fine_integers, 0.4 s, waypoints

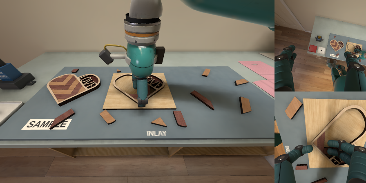R 377 -7 40, 3 0 -100, 100 7 3, 34, tips 0 -26 129, 12 25 130, -12 25 130. L 323 434 496, 41 7 -91, 17 -99 0, 126, tips 0 75 145, 12 -74 147, -12 -74 147. Base. Head 0 45. Camera 189 0 238, 71 0 -71, 0 -100 0
37685,-716,4007,21317,22848,332,3382,0,-2615,12912,1151,2480,13038,-1152,2474,13034,32340,43362,49624,-30249,-2546,-6536,12610,0,7512,14545,1151,-7407,14654,-1152,-7407,14654,0,0,0,2,7871

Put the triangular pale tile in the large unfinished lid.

36114,-1737,5289,14614,26811,2184,3397,0,-2606,12916,1152,2492,13029,-1151,2487,13023,32331,43349,49629,-30246,-2546,-6536,12610,0,7512,14545,1152,-7407,14654,-1151,-7407,14654,-2,-1,0,12,7852
